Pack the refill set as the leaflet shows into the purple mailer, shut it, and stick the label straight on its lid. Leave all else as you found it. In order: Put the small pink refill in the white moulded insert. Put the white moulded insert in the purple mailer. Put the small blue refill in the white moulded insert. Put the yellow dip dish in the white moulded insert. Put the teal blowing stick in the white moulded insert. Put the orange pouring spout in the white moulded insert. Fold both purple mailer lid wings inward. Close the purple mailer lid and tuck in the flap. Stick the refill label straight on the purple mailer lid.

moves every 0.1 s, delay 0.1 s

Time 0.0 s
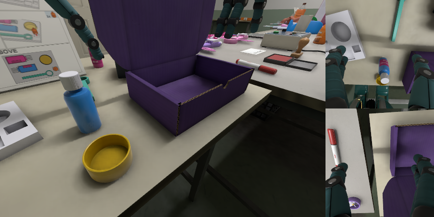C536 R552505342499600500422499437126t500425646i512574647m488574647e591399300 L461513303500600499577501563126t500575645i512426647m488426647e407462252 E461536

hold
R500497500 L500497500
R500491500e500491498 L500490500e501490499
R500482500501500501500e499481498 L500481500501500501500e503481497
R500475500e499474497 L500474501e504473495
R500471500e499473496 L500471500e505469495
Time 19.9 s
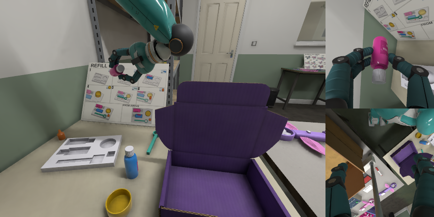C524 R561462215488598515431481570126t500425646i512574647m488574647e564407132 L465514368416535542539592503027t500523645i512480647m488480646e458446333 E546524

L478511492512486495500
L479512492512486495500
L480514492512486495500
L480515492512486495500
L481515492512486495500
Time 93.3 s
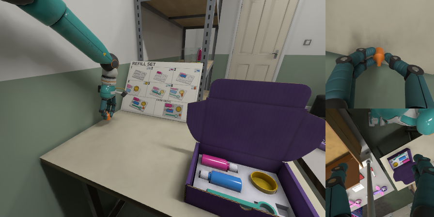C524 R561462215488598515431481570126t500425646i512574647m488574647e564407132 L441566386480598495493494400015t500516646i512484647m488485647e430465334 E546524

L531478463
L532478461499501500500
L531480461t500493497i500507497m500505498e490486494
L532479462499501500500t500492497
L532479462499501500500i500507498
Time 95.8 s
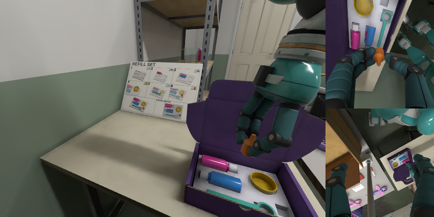C524 R561462215488598515431481570126t500425646i512574647m488574647e564407132 L549539300479598497483493402015t500516646i512484647m488485647e494449321 E546524

L542528486500501499500
L535533488
L524535491500501499500
L514535494
L506532498t500493498i500507498m500505499
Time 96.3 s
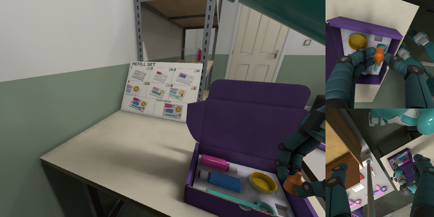C524 R561462215488598515431481570126t500425646i512574647m488574647e564407132 L568556294479598497481493402014t500516646i512484647m488485646e512466308 E546524

L501526500t500494498i500506498m500504499
L500515501
hold
hold
hold
E493500
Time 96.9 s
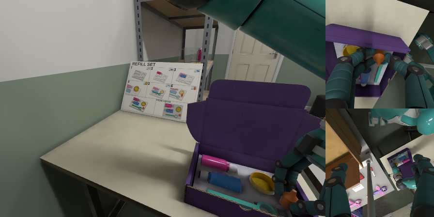C524 R561462215488598515431481570126t500425646i512574647m488574647e564407132 L569565293480598497481493402015t500516646i512484647m488485647e515474305 E546524

L500500500 E473500
E442501
E409502
E380502
E362502
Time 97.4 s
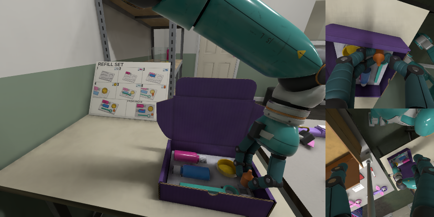C524 R563462230485598511415481549126t500425646i512574647m488574647e587407150 L549565307482598492507493400015t500516646i512484647m488485647e494474304 E531524

E355503
E360503
E377503
E405502
E440501
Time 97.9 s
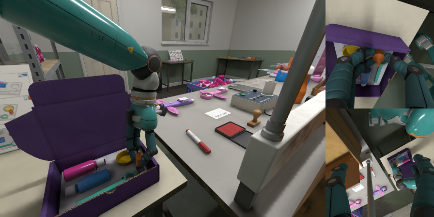C525 R547462267481598498404481480126t500425646i512574647m488574647e618407224 L485565316492598482572493431015t500516646i512484647m488485647e446473276 E489525

hold
hold
hold
hold
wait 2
L500504499501500500500
